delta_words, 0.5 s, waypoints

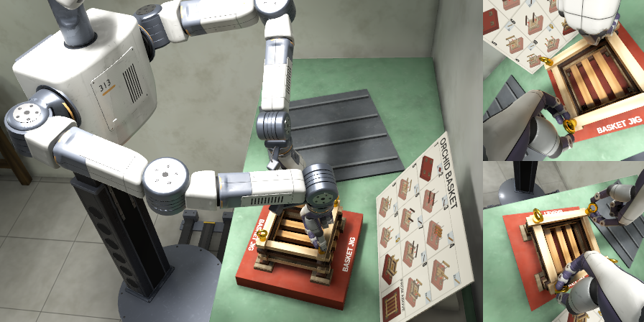R 62 1022 722, 17 89 -42, -22 45 86, 5, tips 10 34 124, 21 47 120, 8 63 125, -10 43 56, -22 42 51. L -21 1026 923, -46 88 12, -88 -47 8, 24, tips 14 -27 124, 24 -66 125, 6 -66 125, -9 -40 66, -21 -39 59. Base. Camera 1198, -9 70 71, 99 12 0

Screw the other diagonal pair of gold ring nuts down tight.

R left 2 cw 1 open 17t503490500i501511502m500508500r500499502l501499501 L up 1 tipaway 0 open 13t500507500i500494500m500493500r500500500l500500499
